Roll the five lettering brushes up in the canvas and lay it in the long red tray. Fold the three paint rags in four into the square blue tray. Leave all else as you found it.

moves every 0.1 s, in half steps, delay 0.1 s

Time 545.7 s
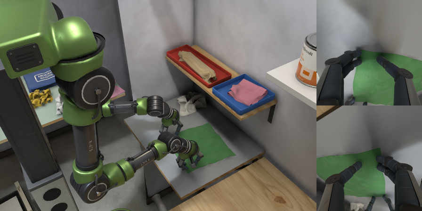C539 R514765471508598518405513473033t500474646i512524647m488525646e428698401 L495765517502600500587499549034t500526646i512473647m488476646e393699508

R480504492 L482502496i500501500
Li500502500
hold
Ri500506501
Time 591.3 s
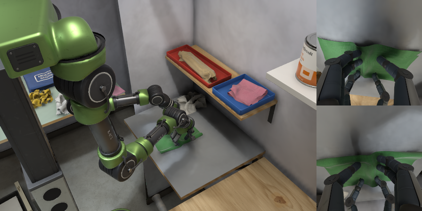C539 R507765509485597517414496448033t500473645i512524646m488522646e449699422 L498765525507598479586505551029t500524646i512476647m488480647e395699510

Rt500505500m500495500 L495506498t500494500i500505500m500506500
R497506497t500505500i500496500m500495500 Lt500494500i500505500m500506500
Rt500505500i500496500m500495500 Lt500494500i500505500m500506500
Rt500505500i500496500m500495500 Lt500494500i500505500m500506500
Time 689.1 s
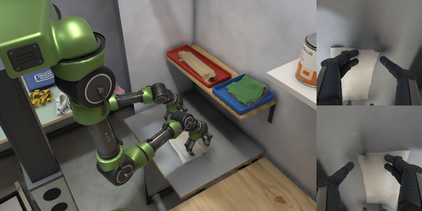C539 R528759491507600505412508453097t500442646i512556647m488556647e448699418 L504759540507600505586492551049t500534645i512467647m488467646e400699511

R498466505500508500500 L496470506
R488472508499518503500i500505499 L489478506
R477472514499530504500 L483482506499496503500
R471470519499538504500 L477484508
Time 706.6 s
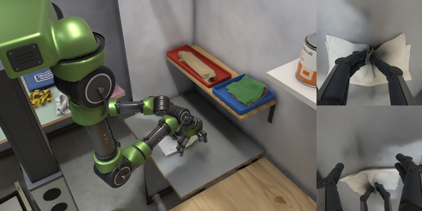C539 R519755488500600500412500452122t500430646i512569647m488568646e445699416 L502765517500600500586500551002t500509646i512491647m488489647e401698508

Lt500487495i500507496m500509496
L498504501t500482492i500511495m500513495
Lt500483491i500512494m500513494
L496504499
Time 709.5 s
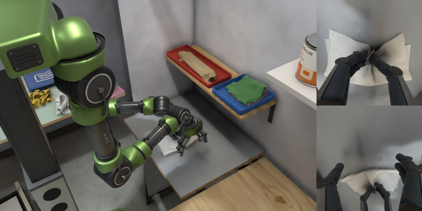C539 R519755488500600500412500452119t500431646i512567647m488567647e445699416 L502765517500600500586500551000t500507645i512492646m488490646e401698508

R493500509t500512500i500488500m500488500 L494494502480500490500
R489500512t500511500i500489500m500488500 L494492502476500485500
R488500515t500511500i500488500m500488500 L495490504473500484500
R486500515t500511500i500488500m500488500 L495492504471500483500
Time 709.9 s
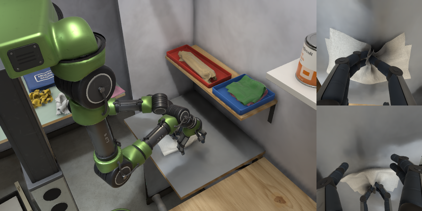C539 R519755490500600500412500452093t500444646i512554647m488553647e445699417 L501765517506599490586500551000t500507645i512492646m488490646e397699509

R488500515t500511500i500488500m500488500 L496492506471500483500
R490500514t500511500i500488500m500488500 L495496504471500483500
R490498514t500511500i500489500m500495500 L497494503473500484500
R490498514t500505500i500495500m500495500 L497496503475500483500
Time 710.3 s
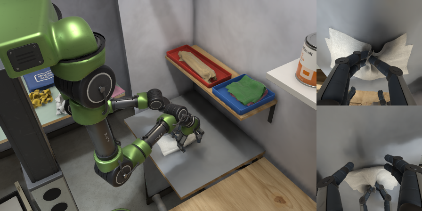C539 R517755493500600500412500452062t500460646i512538647m488538647e446699417 L501764517516595472586501551000t500507645i512492646m488490646e393699509

R491500512t500505500i500496500m500496500 L497496503478500486500
R492500507t500504499i500497500m500496500 L497498503483498489500
R495500504t500502500i500498500 L498498501489498493500
Rt500501500
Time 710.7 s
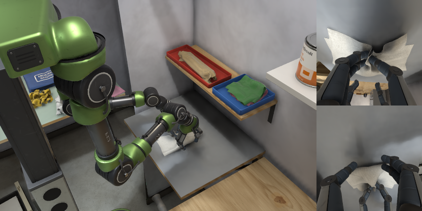C539 R516755494500600500412500452053t500464645i512534647m488535647e446699418 L501763518522590463586500551000t500506645i512492646m488490646e391699509

L497498499
hold
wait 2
R496498506501498502500
R494498513501494502500
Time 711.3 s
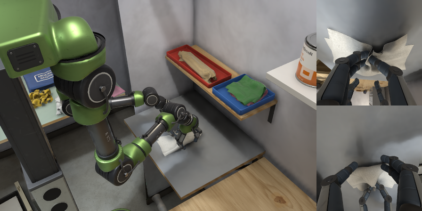C539 R516755494500600500413500452053t500465646i512534647m488535647e446699418 L501763518523590462586500552000t500506645i512492646m488490646e390699509

R491496522500490500500
R488496527500486500500
R488500532500486500500
R489506529500488500500
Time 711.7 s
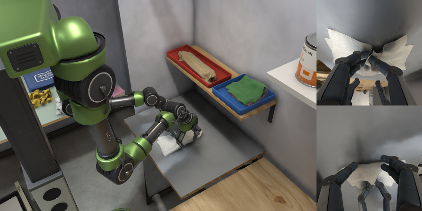C539 R514755499500600500416500446053t500465646i512534647m488535647e447699420 L501763518523590462586500552000t500506645i512492646m488490646e390699509

R492516524500492500500
R495526515
R496530506
R498530501
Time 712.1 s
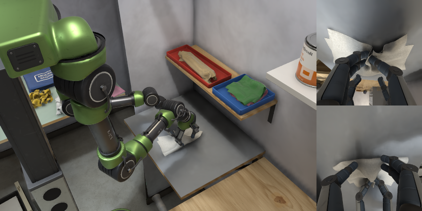C539 R513758502500600500418499443053t500465646i512534647m488535647e449699422 L501763518523590462586500552000t500506645i512492646m488490646e390699509

R497526499
R497520499
R498512501
hold
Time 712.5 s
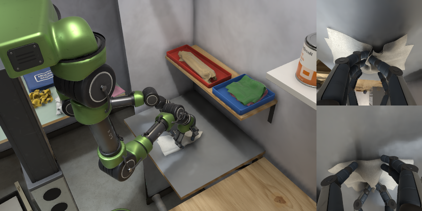C539 R513762502499600500418499443053t500465646i512534647m488535647e449699422 L501763518523590462586500552000t500506645i512492646m488490646e390699509

hold
R499500498
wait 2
Rt500505500i500495500m500495500
hold
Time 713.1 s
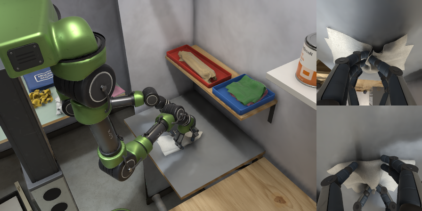C539 R513763502499600500418500443051t500466646i512533647m488534647e449699422 L501763518523590462586500552000t500506645i512492646m488490646e390699509

R498498501t500505500i500495500m500495500
Rt500505500i500495500m500495500
Rt500505500i500495500m500495500
Rt500505500i500495500m500495500
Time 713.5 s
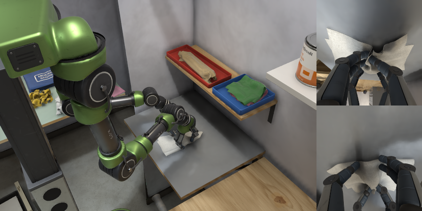C539 R513763502499600500418500443040t500471646i512528647m488528647e449699422 L501763518523590462586500552000t500506645i512492646m488490646e390699509

Rt500505500i500495500m500495500
Rt500505500i500495500m500495500
Rt500505500i500495500m500495500
Rt500505500i500495500m500495500
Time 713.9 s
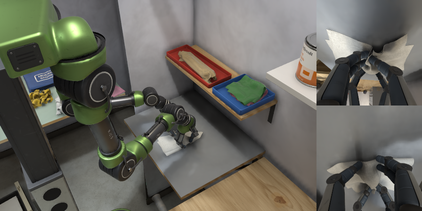C539 R513763502499600500418500443028t500477646i512522647m488522647e449699422 L501763518523590462586500552000t500506645i512492646m488490646e390699509

Rt500505500i500495500m500495500
Rt500505500i500495500m500495500
Rt500505500i500495500m500495500
Rt500505500i500495500m500495500
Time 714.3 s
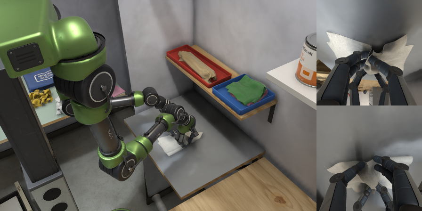C539 R513763502500600500418500443015t500484646i512515647m488516647e449699422 L501763518523590462586500552000t500506645i512492646m488490646e390699509

Rt500505500i500494500m500494500
Rt500506500i500494500m500494500
Rt500506500i500494500m500494500
Rt500506500i500494500m500494500
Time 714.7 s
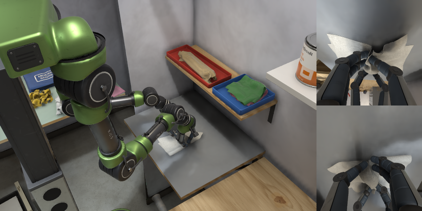C539 R513763502500600500418500443002t500491646i512509647m488510647e449699422 L501763518523590462586500552000t500506645i512492646m488490646e390699509

Rt500506500i500494500m500494500
Rt500507499i500493499m500493499
Rt500503499i500492499m500492499
Rt500508496i500493497m500493497
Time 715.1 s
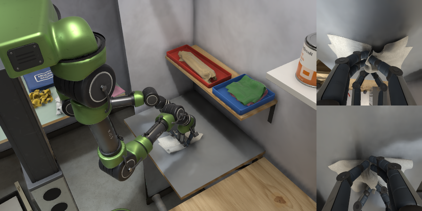C539 R513763502500600500418500443000t500493647i512506648m488507648e449699422 L501763518523590462586500552000t500506645i512492646m488490646e390699509

Rt500514493i500490495m500489495
Rt500519490i500488493m500485492
Rt500519490i500488494m500484492
hold
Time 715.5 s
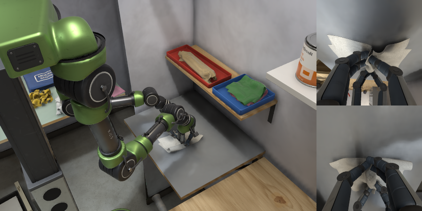C539 R513763502499600500418500443000t500495646i512500646m488507648e449699422 L501763518523590462586500552000t500507645i512492646m488490646e390699509

hold
R497498499
hold
hold
R498500501
hold
R496500501
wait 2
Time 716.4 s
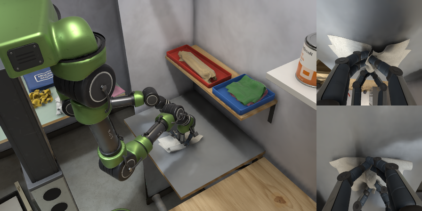C539 R513763502500600500418500443000t500495646i512500646m488507648e449699422 L501763518523590462586500552000t500506645i512492646m488490646e390699509

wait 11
R499486498503500501500 L499488498503500501500
R499472498505502502500 L499474498508500504500
R499456496508502506500 L499456498513500506500
R498446494511504507500 L501444497517498507500
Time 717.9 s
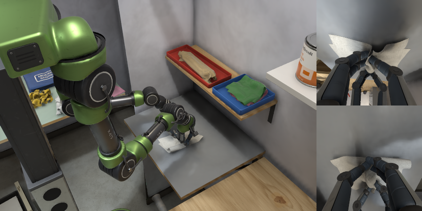C539 R513760503499600502418500443000t500495646i512500646m488507648e448699421 L501761518522591464586500552000t500506645i512492646m488490646e390699509

R499438492511506507500 L503436497519498506500
R500436489512506504500 L505432496519498506500
R502434489511506502500 L504432494517500505500
R502436487511508502500 L506434492515502505500
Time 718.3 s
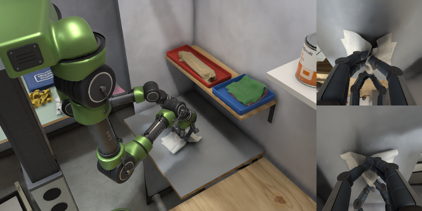C539 R513751502496600508416501446000t500495646i512500646m488507648e447699419 L502751518519595474585498553000t500506645i512492646m488490646e391699509

R504436486511508500500 L507434489515502505500
R504436482511508500500 L509434488514502504500
R508438480510508499500 L512436485513502502500
R509438478509508497500 L512438481510504499500
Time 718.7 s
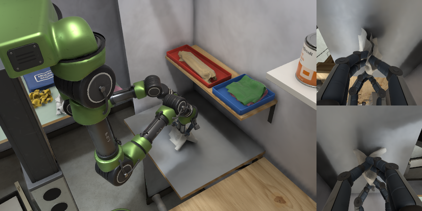C539 R514741499496599514414504450000t500495646i512500646m488507648e446699417 L503741516516597481586496551000t500506645i512492646m488490646e394699509

R512440475508508497500 L515440478509504497500i500512495
R514444472507508495500 L519442474507504495500
R516448473504508494500 L519446474505504496500
R516452473504508494500 L519452474504504494500
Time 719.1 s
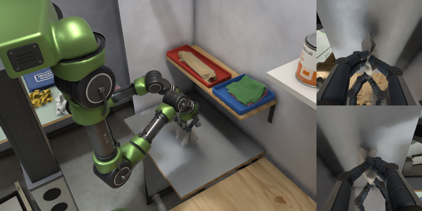C539 R516731496498598519412507454000t500495646i512500646m488507648e444700415 L506732513517597486587492549000t500506645i512492646m488490646e397699509

R515458478502508495500 L515458478
R510468482 L513468483502502495500
R506480487501504497500 L507480489
R502488493
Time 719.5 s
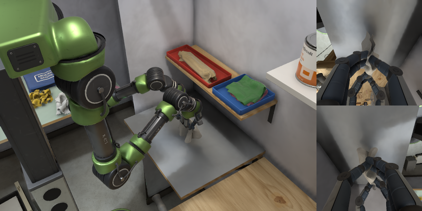C539 R519725492501598521410510457000t500495646i512500646m488507648e444700415 L509725510520597487587489548000t500506645i512492646m488490646e400699508

hold
hold
hold
hold
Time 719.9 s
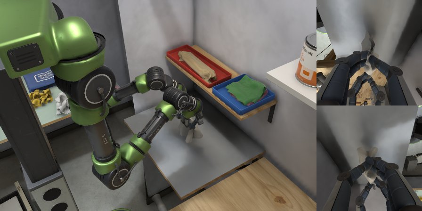C539 R519724492502598521410511458000t500495646i512500646m488507648e444700415 L509725509520597487587488548000t500506645i512492646m488490646e400699508

hold
L497498499
hold
hold
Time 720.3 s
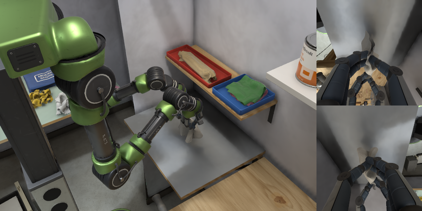C539 R519724492502598521410511458000t500495646i512500646m488507648e444700415 L509725509520597487587488548000t500506645i512492646m488490646e400699508

R506486492 L504486492501502497500
R510472482501502497500 L511472483502502495500
R521456469502504495500 L522454471504502492500
R526444459504506492500 L527442463504502492500
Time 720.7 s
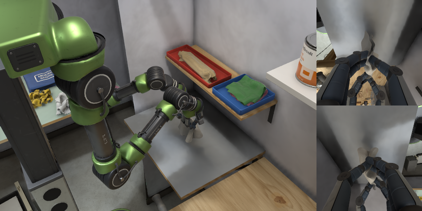C539 R520722490503598521410512458000t500495646i512500646m488507648e444700415 L510722508521597488587487547000t500506645i512492646m488490646e402698508

R530438453504508492500 L532436457504504492500
R530434453506508492500 L531432455504504492500
R531432455504508492500 L533432455504504492500
R532430457504506492500 L532430457504502492500
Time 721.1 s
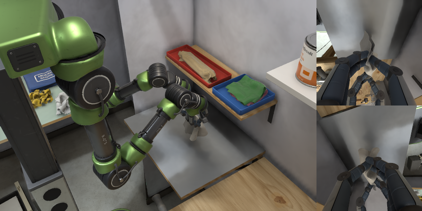C539 R525712483508597524409516462000t500495646i512500646m488507648e445700415 L516712501525596490587482545000t500506645i512492646m488490646e409697506

R532430459504504492500 L532430459504502492500
R530430460 L531430462504500492500
R531428462502502495500 L532428463504500492500
R532428463502500495500 L532428463502500493500
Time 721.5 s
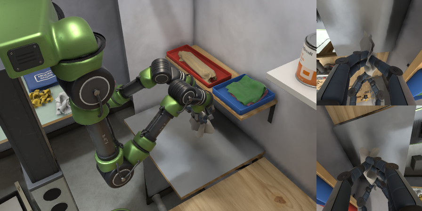C539 R532700476512596526409521465000t500495646i512500646m488507648e449699417 L522700494529595492587477544000t500506645i512492646m488490646e417694503

R532426470502500493500 L532426470502500495500
R534424477502500493500 L532424476502500495500
R535422486502500495500 L533422486502500495500
R535422492502500495500 L536422494502500495500
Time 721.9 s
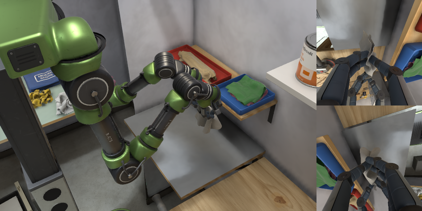C539 R537690472515595527409524465000t500495646i512500646m488507648e457698421 L527690490532595493586474544000t500506645i512492646m488490646e426690500

R534426499 L534424499
R530430502501500496500 L532428501502500495500
R524440502 L525440504
R518452502501500497500 L518452502
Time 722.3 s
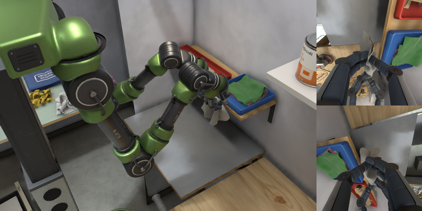C539 R543678472517595528410526465000t500495646i512500646m488507648e468695426 L533678490534594494586472543000t500506645i512492646m488490646e435685498

R511470500 L510470503
hold
hold
L496496501
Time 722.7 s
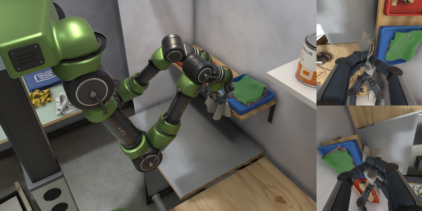C539 R545673472517594528410527465000t500495646i512500646m488507648e472694427 L536673490535594495585471543000t500506645i512492646m488490646e438684498

R496498501
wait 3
R494498502
L494498502
hold
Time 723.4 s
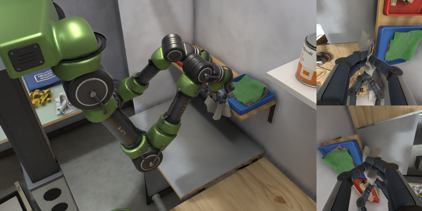C539 R545673472517594528410527465000t500495646i512500646m488507648e472694427 L536673490535594495585471543000t500506645i512492646m488490646e438684498

hold
R496498501
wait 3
R498498501 L498498501
R504496505 L504498505
R512494509 L512496509498500501500
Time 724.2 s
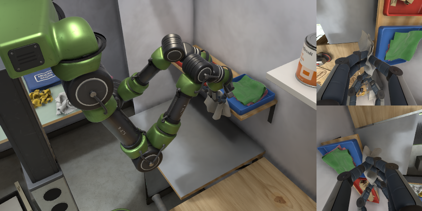C539 R545673472517594528410527465000t500495646i512500646m488507648e472694428 L536673490535594495585471543000t500506645i512492646m488490646e438683498

R520494514499502503500 L520494516
R528494520 L528494520497500503500
R533492522498502505500 L531494523498500505500
R535492522498500505500 L533494522
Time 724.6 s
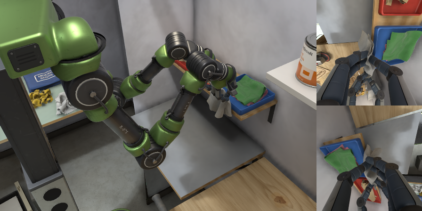C539 R549673475516595528409525466000t500495646i512500646m488507648e476692430 L540672493533594493586473544000t500506645i512492646m488490646e442681499

R533492522 L531494523498502505500
R533492520499500503500 L533494522
R533494520499500503500 L533492522497500503500
R533494522497500503500 L533494522497500503500
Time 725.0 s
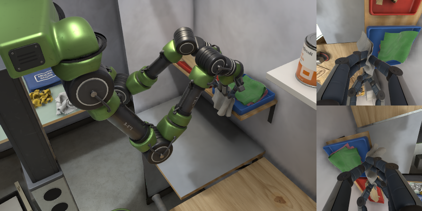C539 R555672478514595527409523466000t500495646i512500646m488507648e482689433 L546672496531595492587476543000t500506645i512492646m488490646e447677501

R533496522498500505500 L534496524
R534496524 L534498524497500503500
R533496522499500503500 L532498525
R533498522499500503500 L532498525499500503500
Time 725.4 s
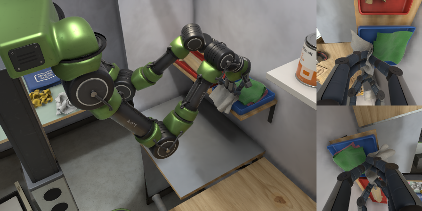C539 R561671482511596525408520465000t500495646i512500646m488507648e487686436 L552672500529595491587478544000t500506645i512492646m488490646e451674503

R533500522499500503500 L531498523499500503500
R533500522499500503500 L533500522499500503500
R533502522499502503500 L533502522499500503500
R533504522499502503500 L531506523499500503500
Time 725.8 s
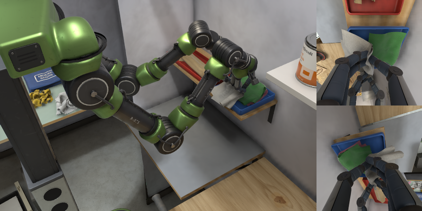C539 R568672486509597524408518465000t500495646i512500646m488507648e491682438 L559672504527596490588480544000t500506645i512492646m488490646e455670505

R531506521499500503500 L531506521499500503500
R528506520499500503500 L526508520499500503500
R522506515 L523506517
R517504511 L515504514498500501500
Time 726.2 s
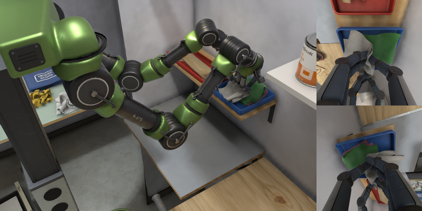C539 R572673489508597524408516465000t500495646i512500646m488507648e494680440 L563673507525596489588482544000t500506645i512492646m488490646e458666506

R509502507 L509502507
hold
hold
L496498501
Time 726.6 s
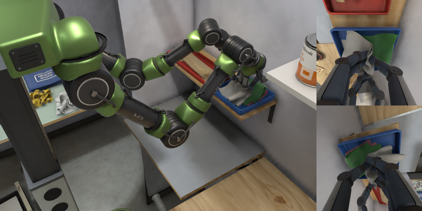C539 R574674489508597524408516465000t500495646i512500646m488507648e495679440 L565674507525596489588482544000t500506645i512492646m488490646e459665507

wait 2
R501502502498500501500 L501502504
R506506504 L506504506501500502500
R513508508499500503500 L512508509499500503500
R518510509497500503500 L516510509499500504500
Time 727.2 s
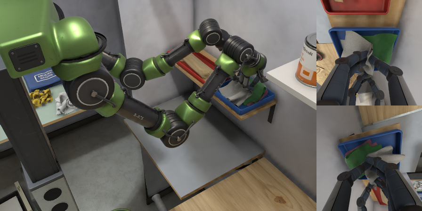C539 R575675490507597523408515465000t500495646i512500646m488507648e495679441 L566675508524596489588483544000t500506645i512492646m488490646e460664507

R522512509498500505500 L518514510498498505500
R522514509 L521514512
R520516510499500503500 L519514512499500503500
R518516510499500503500 L519514512499500503500
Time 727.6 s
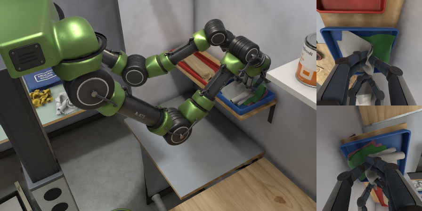C539 R579677491505598522407512465000t500495646i512500646m488507648e498676441 L570677509522597488588486545000t500506645i512492646m488490646e462661508

R518514510 L517514511499500503500
R516514509499500503500 L516514509
R513512508 L512512509
R508508506 L509508507500500500500
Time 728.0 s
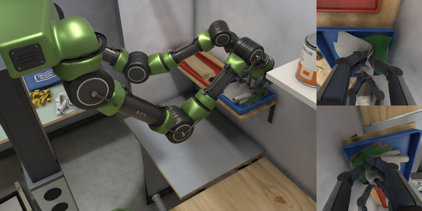C539 R583680493503598521407510465000t500495646i512500646m488507648e499675442 L573680511520597487588487545000t500506645i512492646m488490646e464658509

R506504504 L504506505
hold
L496500501
hold
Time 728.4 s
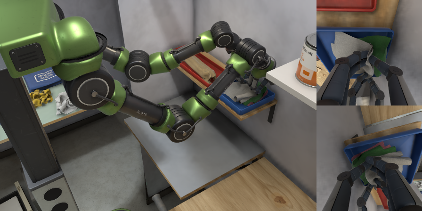C539 R583681493503598521407510465000t500495646i512500646m488507648e500674442 L574681511520597487588487545000t500506645i512492646m488490646e465657509

hold
Rt500515492i500492496m500486493 Lt500487493i500510495m500511495
Rt500502497i500504499m500497497 Lt500498497i500501498m500502498
Rt500488499i500516500m500510498 Lt500511500i500491500m500492500
Rt500483500i500519501m500514499 Lt500515501i500487501m500488501
Rt500482501m500515500 Lt500515501i500487501
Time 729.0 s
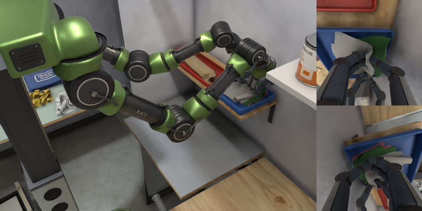C539 R583681493503598521407510465010t500486645i512512646m488513646e500674442 L574681512520597487588487545013t500515645i512485646m488485646e465658509

Rt500491501i500509501m500508501 Lt500508501i500493501
Rm500503500
Lm500499500
Rt500501500
hold
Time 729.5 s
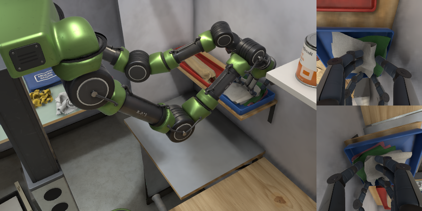C539 R583681493503598521407510465026t500478646i512521647m488521646e500674442 L574681512520597487588487545026t500522646i512478647m488479647e465658509

Lt500499500
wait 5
R496488501 L496488501
R498478501499498498500 L499478503
R499464498501498497500 L498464505501500497500
R499456498501498496500 L496456506501500496500
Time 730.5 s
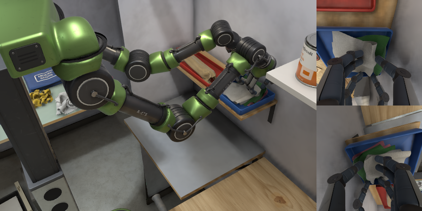C539 R584678493503598521407511464026t500478646i512521647m488521646e501674443 L574678512520597487588487545026t500522646i512478647m488479647e465657509

R498452494502500495500 L492450507502500495500
R495448491502500495500 L489446506502500493500
R493448487504500494500 L484448508
R490450482502500495500 L477450508502500495500
